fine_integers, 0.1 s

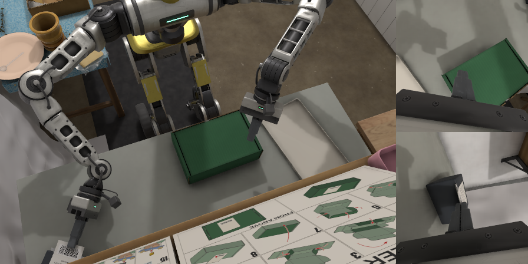R 633 -504 880, 80 -59 -12, 10 -7 99, 0. L 546 68 939, 42 -39 -82, -69 -73 0, 0. Base. Camera 859 -235 1821, -39 17 -90, 37 93 1
63320,-50393,88007,15554,7841,6909,16,54570,6817,93857,26012,-10382,8293,0,0,0,0

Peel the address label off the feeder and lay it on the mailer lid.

62741,-49913,89267,15554,7863,6895,0,54587,6815,93851,26014,-10382,8294,0,3,1,1
